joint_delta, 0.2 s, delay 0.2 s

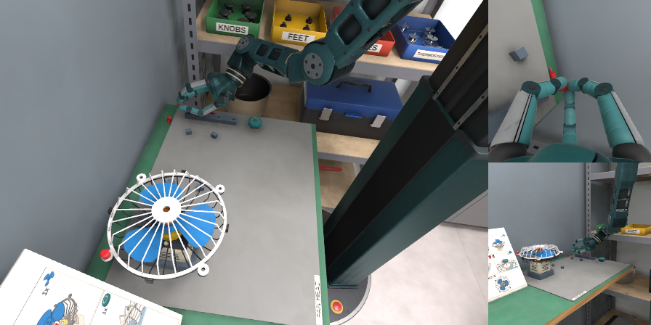R joints 52 17 59 47 -91 -41, 500 -205 62, 92 20 -32, 37 -67 64, 6, tips 0 -14 152, 5 3 148, -12 7 152. Torso joints 760. Base. Camera 362 426 578, -6 -63 -77, -100 0 8

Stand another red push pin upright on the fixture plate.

R511524403572507543494t500510495i497498498m512491493 B500500500
